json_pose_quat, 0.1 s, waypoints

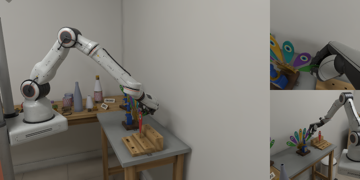R 608 -324 166, 22 49 -84, 93 -37 3, 0, tips 21 56 176, 33 76 178, 9 76 177, -14 60 80, -31 59 72. Base. Camera -216 -1137 578, 66 72 -23, 74 -67 0
{"arm": {"position": [0.608, -0.324, 0.166], "rotation": [0.146, -0.793, -0.541, -0.239], "gripper": 0.000, "thumb": [0.021, 0.056, 0.176], "index": [0.033, 0.076, 0.178], "middle": [0.009, 0.076, 0.177], "ring": [-0.014, 0.060, 0.080], "little": [-0.031, 0.059, 0.072]}, "base": [0.000, 0.000, 0.000]}

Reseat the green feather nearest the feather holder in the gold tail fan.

{"arm": {"position": [0.608, -0.322, 0.169], "rotation": [0.138, -0.796, -0.543, -0.230], "thumb": [0.025, 0.079, 0.167], "index": [0.030, 0.064, 0.173], "middle": [0.008, 0.066, 0.172], "ring": [-0.014, 0.061, 0.079], "little": [-0.030, 0.058, 0.073]}}
